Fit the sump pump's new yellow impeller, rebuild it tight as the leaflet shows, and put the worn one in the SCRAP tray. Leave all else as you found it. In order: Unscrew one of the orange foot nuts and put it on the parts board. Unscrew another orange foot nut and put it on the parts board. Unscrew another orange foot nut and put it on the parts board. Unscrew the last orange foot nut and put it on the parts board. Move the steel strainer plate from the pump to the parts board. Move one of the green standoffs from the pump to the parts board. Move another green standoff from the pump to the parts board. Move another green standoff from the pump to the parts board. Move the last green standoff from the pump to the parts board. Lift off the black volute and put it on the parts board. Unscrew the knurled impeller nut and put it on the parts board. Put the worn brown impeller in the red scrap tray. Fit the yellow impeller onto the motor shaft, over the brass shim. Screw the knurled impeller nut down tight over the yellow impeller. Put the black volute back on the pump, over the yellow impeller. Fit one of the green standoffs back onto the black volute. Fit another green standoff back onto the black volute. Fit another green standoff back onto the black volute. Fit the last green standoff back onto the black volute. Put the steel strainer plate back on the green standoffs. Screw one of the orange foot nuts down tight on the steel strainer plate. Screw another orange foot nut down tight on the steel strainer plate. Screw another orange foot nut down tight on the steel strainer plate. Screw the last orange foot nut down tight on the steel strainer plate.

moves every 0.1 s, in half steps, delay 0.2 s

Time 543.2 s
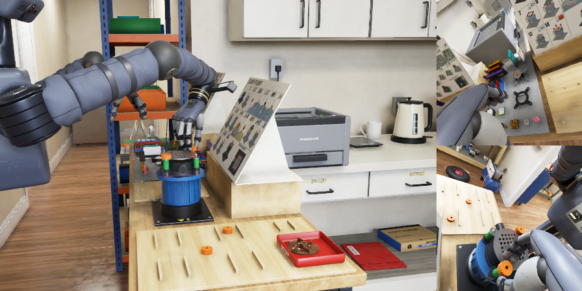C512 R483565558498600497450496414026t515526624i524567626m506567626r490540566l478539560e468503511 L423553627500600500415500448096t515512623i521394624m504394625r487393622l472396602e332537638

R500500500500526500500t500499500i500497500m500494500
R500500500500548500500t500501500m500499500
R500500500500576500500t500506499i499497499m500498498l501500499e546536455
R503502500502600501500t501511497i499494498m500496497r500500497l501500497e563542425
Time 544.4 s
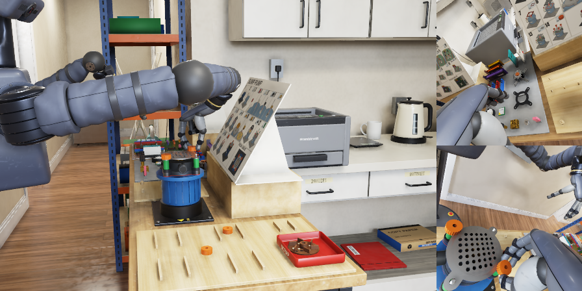C512 R483565558498600502424497565018t513529624i524563626m506561625r490540560l479539554e489512465 L423553627500600500415500448096t515512623i521394624m504394625r487393622l472396602e332537638

R494500498502584501500i499493497r500501498l500501498e475424461
R494500498502570501500
R494500500500562500500
R493500502498560499500r500501499l500501499e439384538
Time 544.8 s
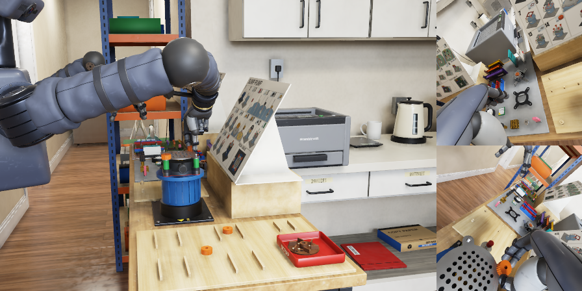C512 R484565558499600504489496599018t513529624i524563625m506560625r490541557l478541551e484497455 L423553627500600500415500448096t515512623i521394624m504394625r487393622l472396602e332537638

R492500501500554497500
R494500500500548497500t509512497m500496498r500502499
R496500499498544499500e431426557
R496500499500542500500e464466533
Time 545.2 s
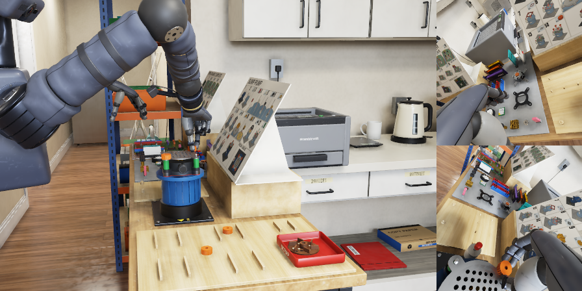C512 R483565558501600504525496597018t511529624i524562625m506561625r490542556l478541551e469474466 L424553627500600500415500448096t515512623i521394624m504394625r487393622l472396602e332537638

R494500500500544500500e491494516
R494500500498560499500e503506518
R495500503498582499500
R495500506500598497500e491508566
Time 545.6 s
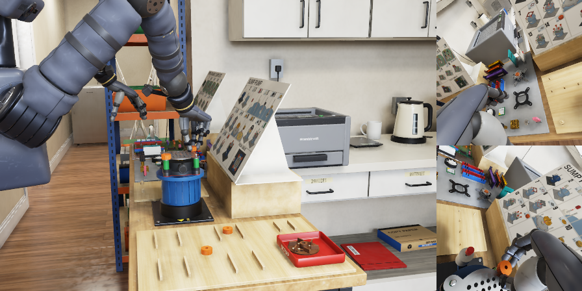C512 R483565557501600503557497582018t513529624i524563625m506561625r490543556l478542550e466471471 L424553627500600500415500448096t515512623i521394624m504394625r487393622l472396602e332537638

R495500506500608497500e518542568
R498500506500612497500e540574570
R498500506498612499500e543594576
R498500506498612499500e522582582
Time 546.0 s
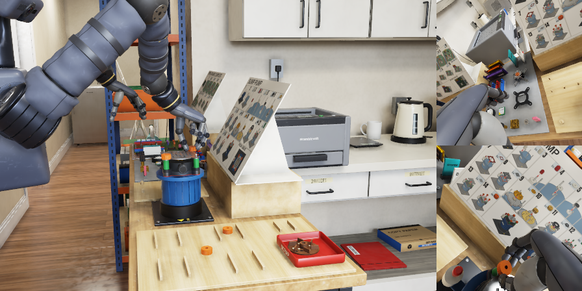C512 R483565557504600502598496520018t514529624i524563625m506561625r490543556l478542550e469479484 L423553626500600500415500448096t515512623i521394624m504394625r487393622l472396602e332538638

R499500507498612499500e489550585
R500500506498612499500e471530580
R500500506498614499500
R500500506500602500500
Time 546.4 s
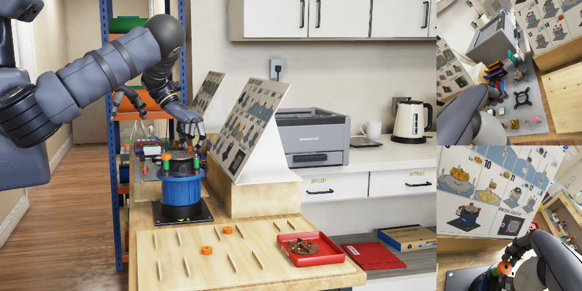C512 R483565557503600498580497440018t514529624i524563625m506561625r490543556l478542550e470492501 L423553627500600500415500448096t515512623i521394624m504394625r487393622l472396602e332538638

R503500505500578500500e504550529
R503500503499562502500
R503500500497556500500e478500526
R504500501498546499500e456464531
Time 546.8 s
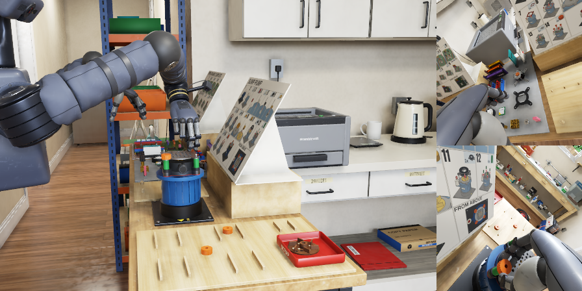C512 R482565558501600497523497403018t515530624i524564625m506561625r490543556l478542550e470502508 L423553627500600500415500448096t515512623i521394624m504394625r487393622l472396602e332537638

R504498501501524498500
hold
R506500500500500500500
hold
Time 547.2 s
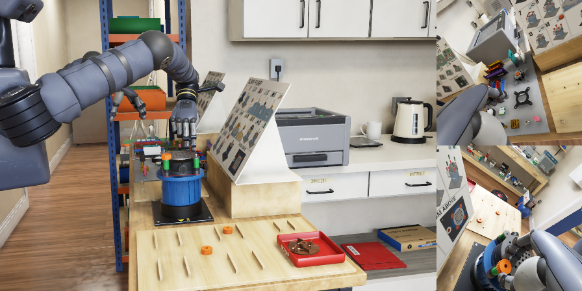C512 R482565558500600497496497400018t516530624i524564625m506561625r490543556l478542550e465497512 L423553627500600500415500448096t515512623i521394624m504394625r487393622l472396602e332537638

Rt502506499i499494499m500497499
R506500500498496499500t500501500i500499500m500499500
R506500500498486499500t500499500i500501500m500501500e503502497
R503500500500468500500t501498500i500503500m500503500e512502489
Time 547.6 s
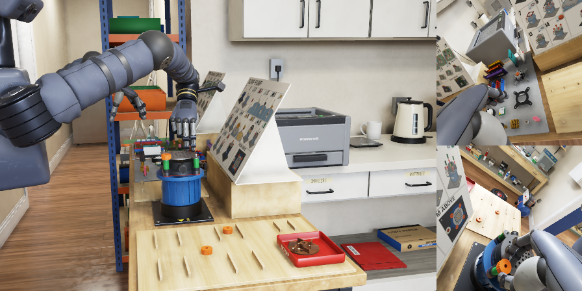C512 R482565558500600496496496400018t516530624i524565626m506561625r490543556l478542550e465497512 L423553627500600500415500448096t515512623i521394624m504394625r487393622l472396602e332537638

R504500498500444500500t501496500i500503500m500504500e525504474
R504500498500414500500t500496500i500504500m500504500
R501498498498394499500t500498500i500502500
R497498500498388499500m500502500
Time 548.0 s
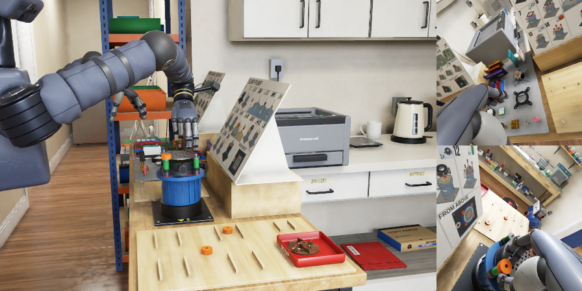C512 R483565558501600497528497404025t517526624i524568626m506565625r490543556l478542550e469497507 L423553627500600500415500448096t515512623i521394624m504394625r487393622l472396602e332537638

R497498500500388500500m500503500r500499502l500499501
R501498498500388500500t499499500r500498506l501498505
R503500497500388500500r500498506
R500500497500388500500r500499503e533490402
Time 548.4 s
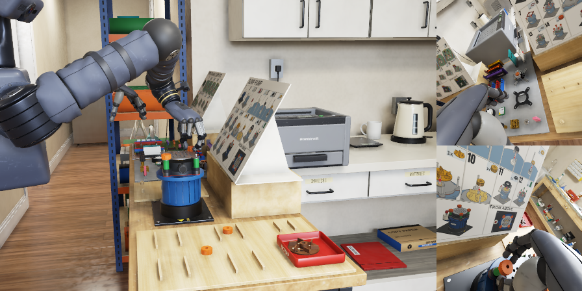C512 R483565558504600498591496458029t516525624i524570626m506568625r490543557l478541551e473490493 L423553627500600500415500448096t515512623i521394624m504394625r487393622l472396602e332537638

R498500499500388500500r500500502l500500502
R498500496500388500500t497500500r500500502e533518389
R501500496502394501500l500500502
R503500497502406501500r500500502
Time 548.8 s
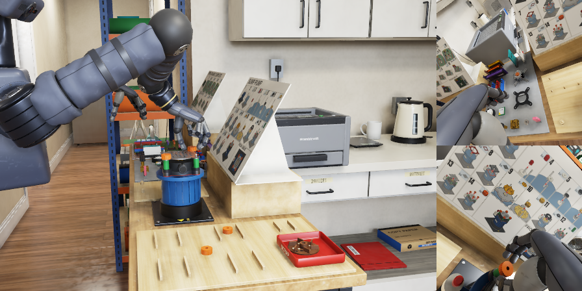C512 R482565558504600501591496542030t516525624i524570626m506569625r490541562l479539556e480490471 L423553627500600500415500448096t515512623i521394624m504394625r487393622l472396602e332537638

R504502498502416501500l500500502e513528435
R503502500502424501500r500500502
R504500501500432500500r500499501
R504500501500434500500r500499501l501500501e520558480
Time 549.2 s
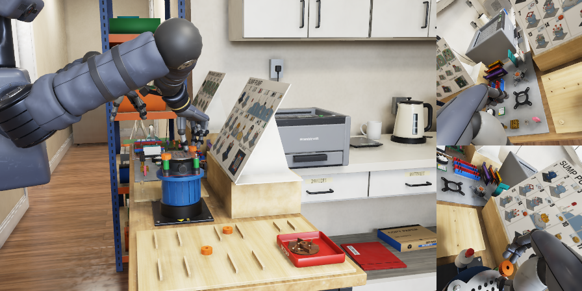C512 R482565557502600503542496591030t515524624i524570626m506569625r490541564l478539558e483497456 L423553627500600500415500448096t515512623i521394624m504394625r487393622l472396602e332537638

R504500501500432503500m501501500e527590486
R503502500499428502500e527608502
R503502500500422500500e522614524
R501502498500416500500e514600546
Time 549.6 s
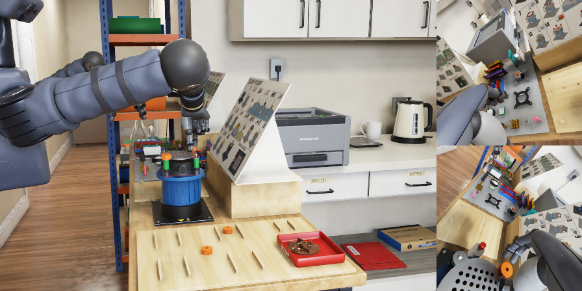C512 R483564558500600504491496600030t515524624i524570626m506569625r490540566l479539559e488514453 L423553627500600500415500448096t515512623i521394624m504394625r487393622l472396602e332538638

R500502500500404500500
R502500501500394500500
R500498503500390500500e491506610
R497498503498388499500e479484618 Le500498500
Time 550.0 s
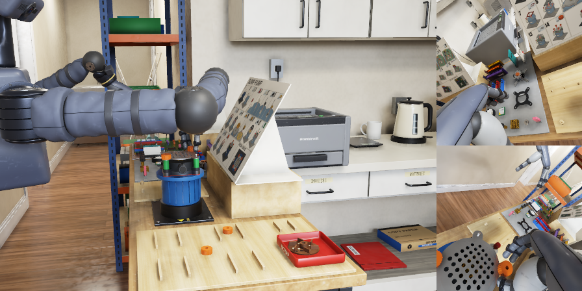C512 R483565557497600503431496572030t515524624i524570626m507570625r490540566l479539559e490529467 L423553627500600500415500448096t515512623i521394624m504394625r487393622l472396602e332537638

R499500502500386497500
R499498502500392497500e463468615
R499498502497412497500e462456588 Le503504500
R499496502498430496500e463434566
